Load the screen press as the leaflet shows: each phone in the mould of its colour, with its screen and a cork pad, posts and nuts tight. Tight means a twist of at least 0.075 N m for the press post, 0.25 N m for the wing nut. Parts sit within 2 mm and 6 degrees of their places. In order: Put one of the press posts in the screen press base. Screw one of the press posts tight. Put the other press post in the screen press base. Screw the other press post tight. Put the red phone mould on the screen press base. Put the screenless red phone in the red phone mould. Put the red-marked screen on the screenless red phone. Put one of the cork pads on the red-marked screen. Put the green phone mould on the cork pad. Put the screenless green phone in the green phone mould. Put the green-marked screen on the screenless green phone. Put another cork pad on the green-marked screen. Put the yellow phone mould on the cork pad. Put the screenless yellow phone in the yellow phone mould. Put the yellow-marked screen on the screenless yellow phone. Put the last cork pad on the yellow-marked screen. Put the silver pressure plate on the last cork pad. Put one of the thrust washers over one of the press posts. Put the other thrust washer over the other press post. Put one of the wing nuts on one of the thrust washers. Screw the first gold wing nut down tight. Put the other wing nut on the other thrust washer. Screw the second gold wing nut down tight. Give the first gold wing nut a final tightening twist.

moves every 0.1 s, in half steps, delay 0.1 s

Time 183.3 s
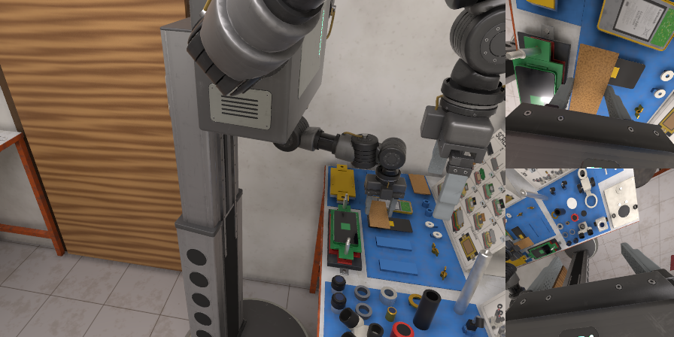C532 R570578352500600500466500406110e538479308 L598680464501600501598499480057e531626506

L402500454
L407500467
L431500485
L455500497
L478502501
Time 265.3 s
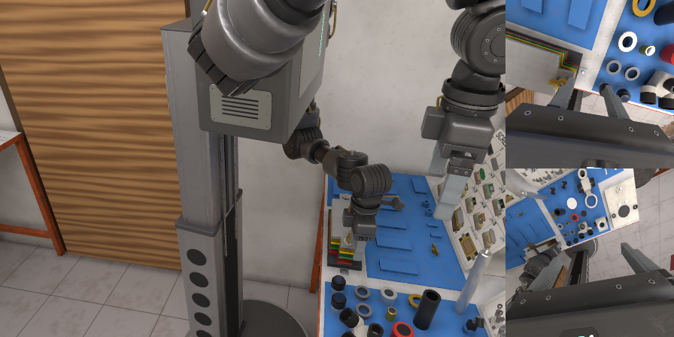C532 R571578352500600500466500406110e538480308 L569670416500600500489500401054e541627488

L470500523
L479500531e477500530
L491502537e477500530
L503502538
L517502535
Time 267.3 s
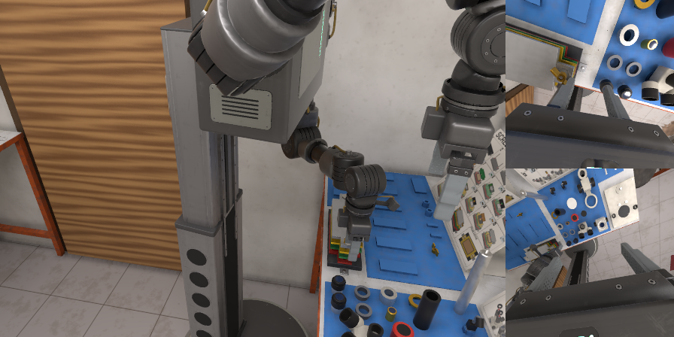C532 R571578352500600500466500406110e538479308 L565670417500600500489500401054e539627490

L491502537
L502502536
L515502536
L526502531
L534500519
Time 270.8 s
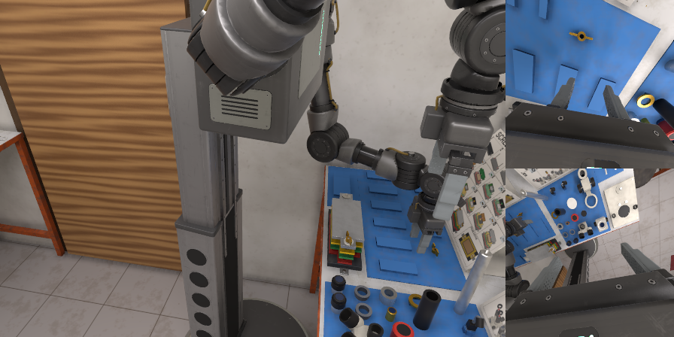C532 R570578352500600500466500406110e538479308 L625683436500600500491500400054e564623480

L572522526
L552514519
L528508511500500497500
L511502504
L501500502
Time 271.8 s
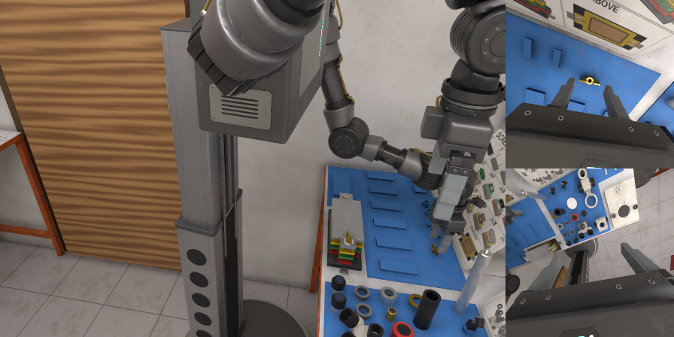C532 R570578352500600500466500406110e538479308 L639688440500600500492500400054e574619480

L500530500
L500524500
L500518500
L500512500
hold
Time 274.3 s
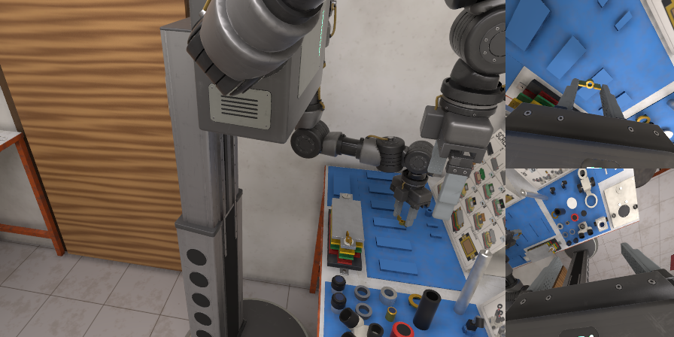C532 R570578352500600500466500406110e538479308 L611674459501600500546499411041e543627495

L388464575501438502500
L388474575501438502500
L395486570501440502500
L407496563500446500500
L431502548500460500500
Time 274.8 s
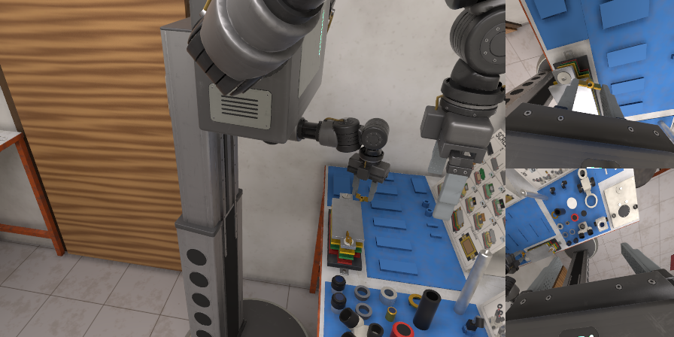C532 R570578352500600500466500406110e538479308 L585669477500600500584500446041e517623513

L455502529500476500500
L461506522504488509500
L464510519
L467516520
R493494510
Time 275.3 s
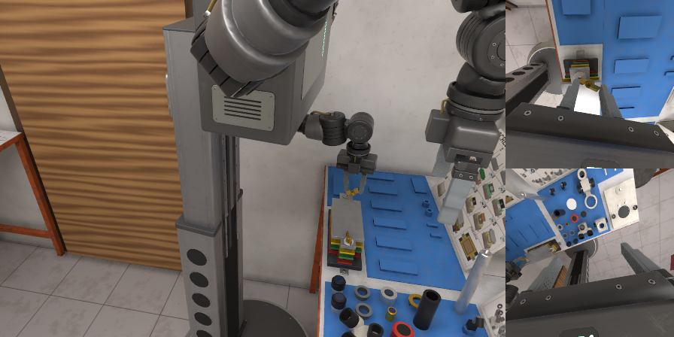C532 R571578351500600500466500406110e538479307 L584666478506600497589493456037e511620516

hold
L468524517506500515505
R494496505
L466524515
hold
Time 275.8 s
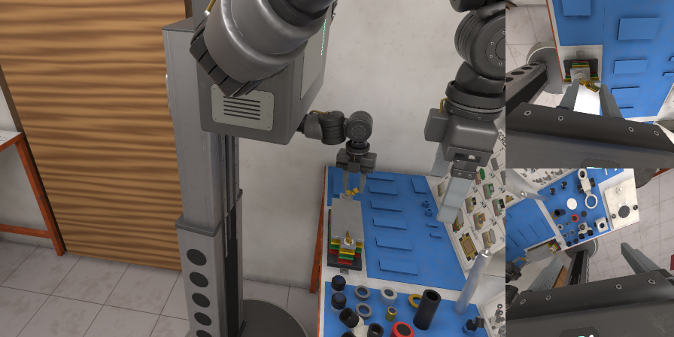C532 R571578352500600500466500406110e538479308 L584666479506600497590493456037e511620516

L468522517506502515513
hold
R495496504
hold
hold
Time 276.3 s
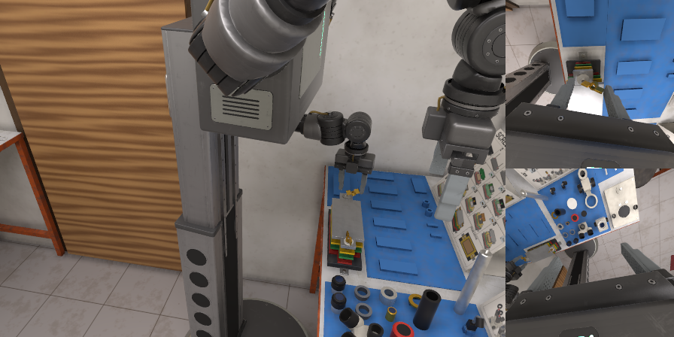C532 R571578352500600500466500406110e538479308 L583667479505600498590495456054e511620516

L476514511506500511506
hold
hold
hold
hold
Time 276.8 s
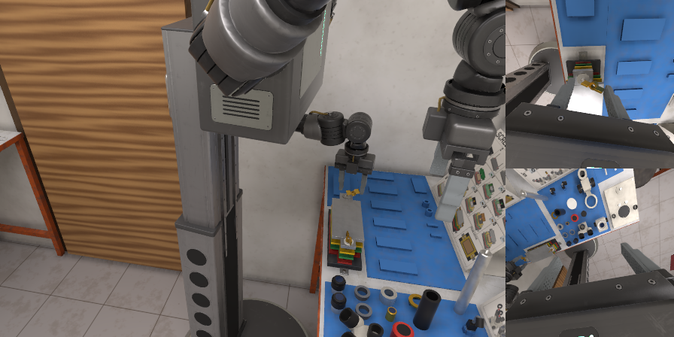C532 R571578352500600500466500406110e538479307 L582667479505600498590495456054e511620517

hold
hold
hold
L480516510
L482516509
L486516508
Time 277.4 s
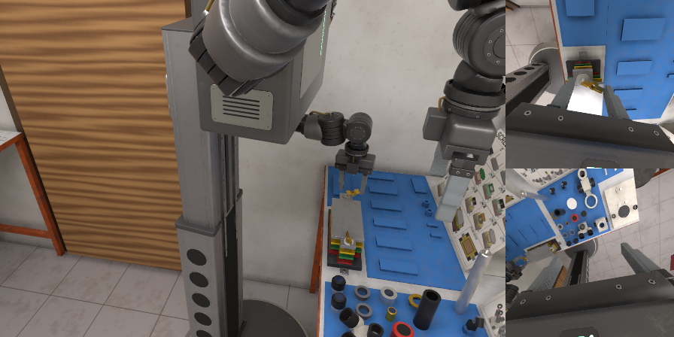C532 R571578352500600500466500406110e538479307 L583667479504600498590495456054e511620516

L488516507
L489516506
L489514506
L489510506
hold
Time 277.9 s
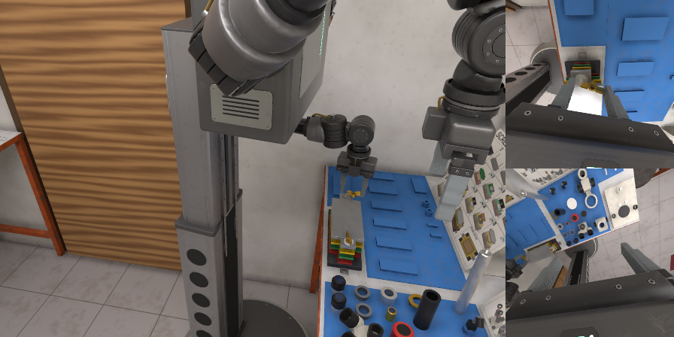C532 R571578352500600500466500406110e538479308 L584669479503600499590497456052e513621515

hold
L486506505502502506490
hold
L485506506502502506484
hold
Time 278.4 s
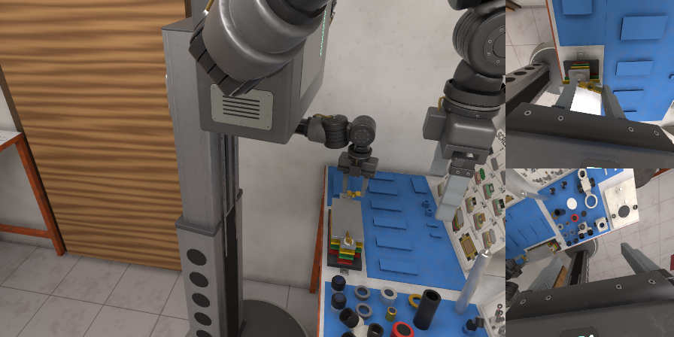C532 R571578352500600500466500406110e538479307 L585669478503600498590496456041e513621515

hold
hold
L483506508
R495498504 L489504506504500509500
L492502503
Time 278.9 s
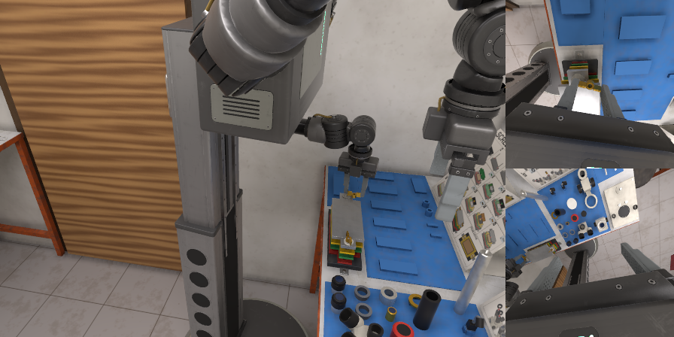C532 R571578352500600500466500406110e538479307 L585669478502600499590497456041e514622514

L496498501
L497496500
L497492500
L498488501
L500486500
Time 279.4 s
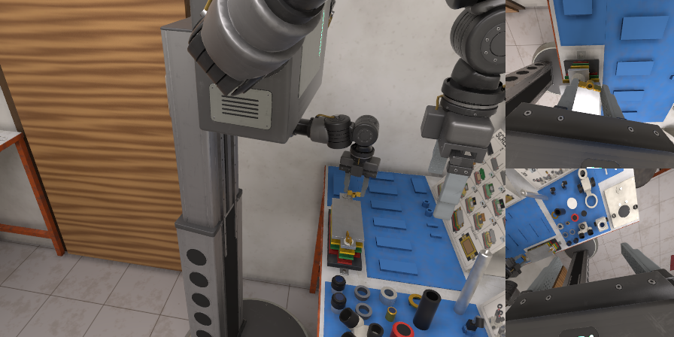C532 R570578353500600500466500406110e538479308 L584668478500600500590500456041e516622514

L502490499
hold
hold
hold
hold
L495498504
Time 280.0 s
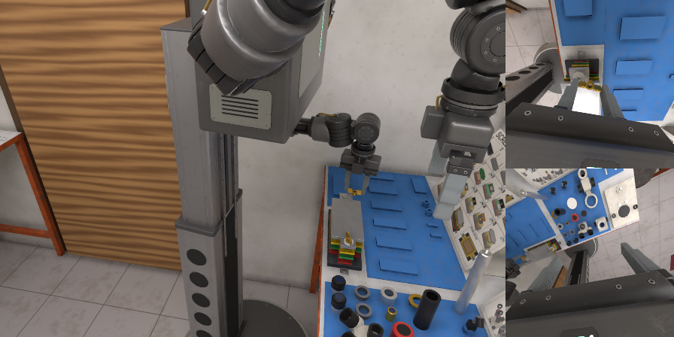C532 R570578352500600500466500406110e538479308 L585666478500600500590500456041e517623514

L489498506498500501500
L483498510497500502500
L477500513495500504500
L477502510
L483504508498500501500
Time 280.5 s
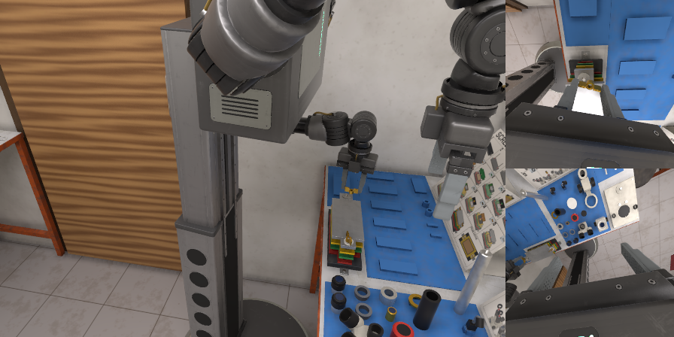C532 R570578352500600500466500406110e538479308 L581666480498600497590501456041e511621513

hold
hold
L500500500
hold
hold
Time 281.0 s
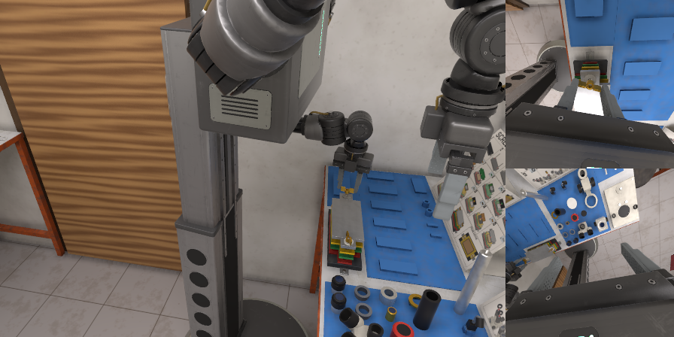C532 R570578352500600500466500406110e538479308 L580667481498600497590501456041e510621513

L500504500
L500508500
L500512500
L500512500
L500510500
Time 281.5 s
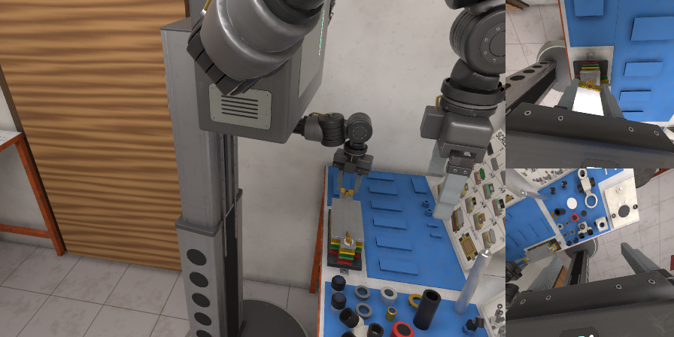C532 R570578352500600500466500406110e538479308 L580669481498600497590501456041e510621512

hold
L500502500
hold
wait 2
L500500500499532498500
L500500500498562497500
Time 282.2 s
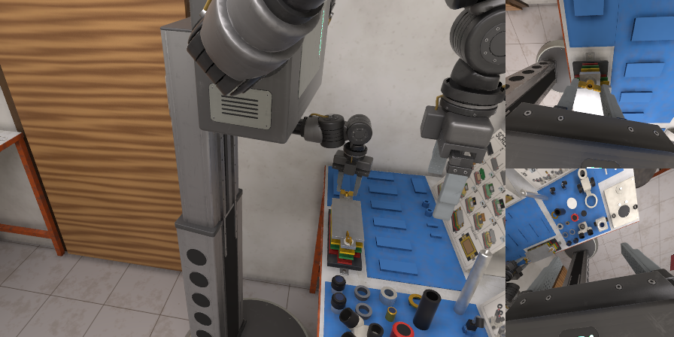C532 R570578352500600500466500406110e538479308 L580669481498600497589501455041e509621512

L500500500498578497500
L500500500499576498500
L500500500499558498500
L499500498499538498500
L499500498500524500500
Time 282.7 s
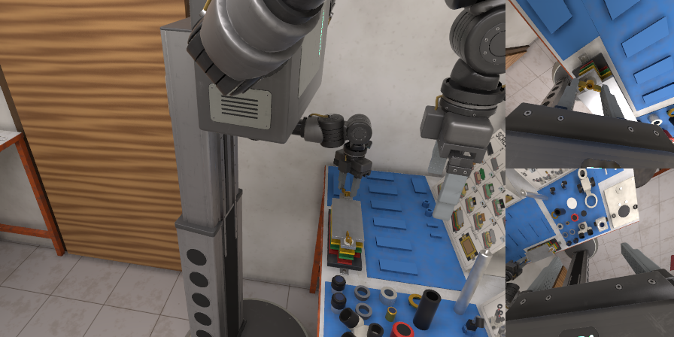C532 R570578352500600500466500406110e538479308 L580669481498600497549498413041e508621509

L499500498500518500513
hold
hold
hold
L499502498
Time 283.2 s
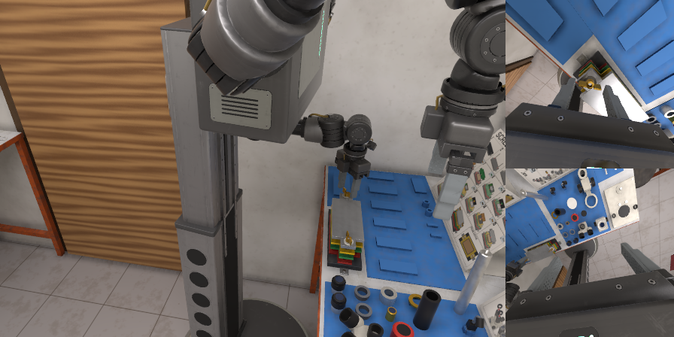C532 R570578352500600500466500406110e538479308 L580669481498600497540498408054e508621509

L488504491500496500500
L478506481500492500500
L484502472500490500500
L497494467500488500500
L513494488498488501500
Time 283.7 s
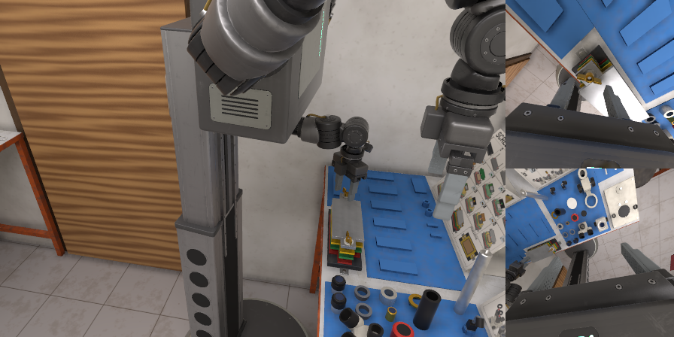C532 R570578352500600500466500406110e538479308 L577670477498600497545498411054e509620512

L521498514498490501500
L528500524498488501500
L533500520500488500500
L538500511502488499500
L538500501503490500500
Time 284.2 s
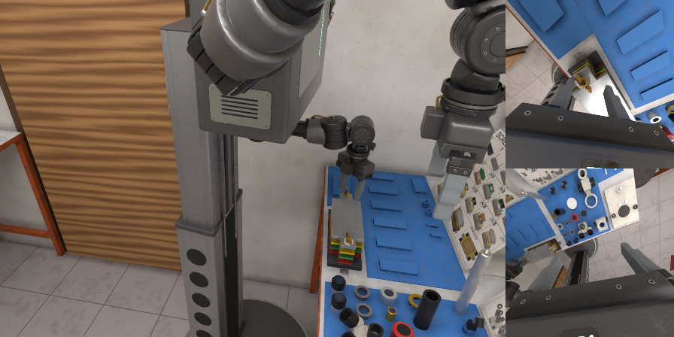C532 R570578352500600500466500406110e538479308 L583669479498600496554498416054e512622507

L536500488501490502500
L530500477500490500500
L519500468500490500500
L508498464499488498500
L493498465500488500500
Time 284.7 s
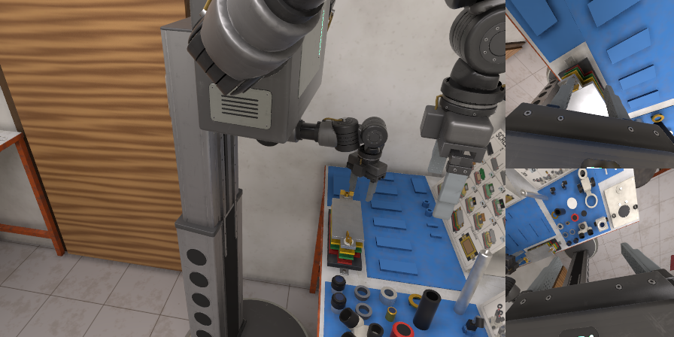C532 R570578353500600500466500406110e538479308 L590670475497600497562499421054e521625506

L481500469500488500500
L473500481500490500500
L466500491500490500500
L465500504500488500500
L466500515498488501500
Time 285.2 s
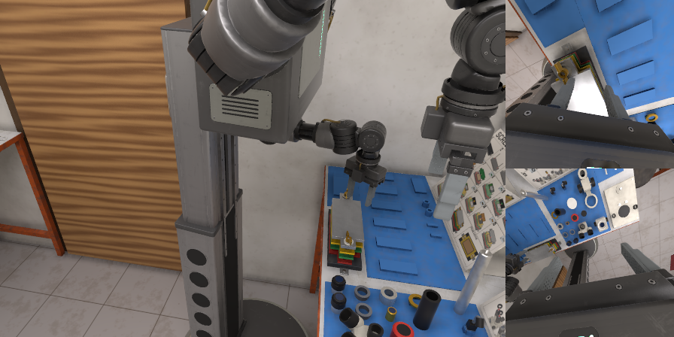C532 R571578352500600500466500406110e538479308 L584669470498600497569499427054e518623511

L476500528498488501500
L482500536500488503500
L495502539501488502500
L506502541501488502500
L521500534500490500500
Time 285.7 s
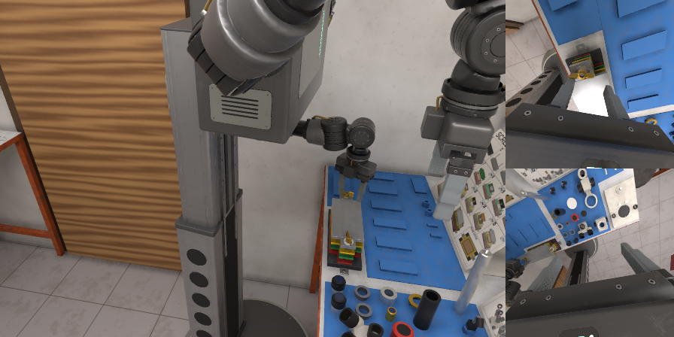C532 R570578352500600500466500406110e538479308 L581670477498600496576499435054e512622511

L531500527500490500500
L538500514502488499500
L540500503503488500500
L536500491503490500500
L530500480500490500500
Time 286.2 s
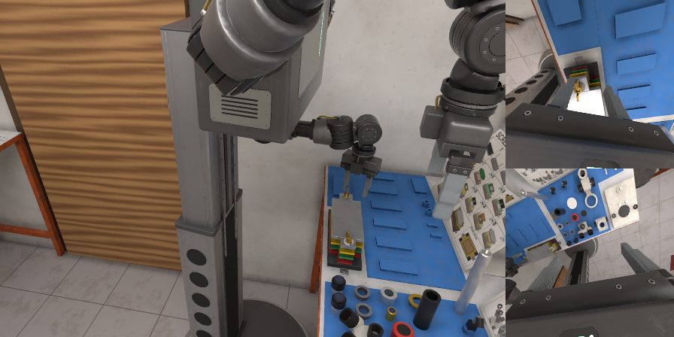C532 R570578353500600500466500406110e538479308 L588670481497600497582500443055e518624509

L523500470499490498500
L512500466500490500500
L505500476500492500500
hold
hold
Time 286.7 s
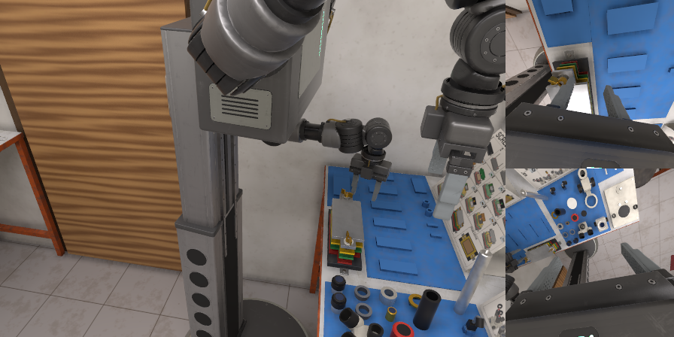C532 R571578352500600500466500406110e538479308 L592670475498600497586501449054e523625508

hold
L490500487500496500500
L480500477500492500500
L473500478500488500500
L468500487498488501500
